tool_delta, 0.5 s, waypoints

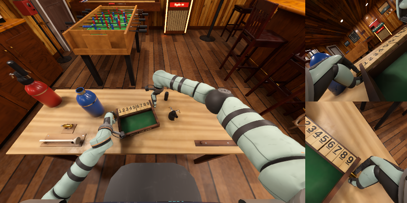R 13 545 377, 4 77 -64, -24 63 74, 3, tips 14 28 104, 13 51 105, 6 38 52. L -226 545 293, 0 85 52, 26 50 -82, 4, tips 14 -28 104, 13 -52 105, 6 -37 54. Base. Head 0 46. Camera 582, 0 80 60, 100 0 0

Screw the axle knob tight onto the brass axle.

R499499500469499496497t501513496i502487495m500500500 L500500500477499496504t500503500i500496500m500500501 B500500500 E500500
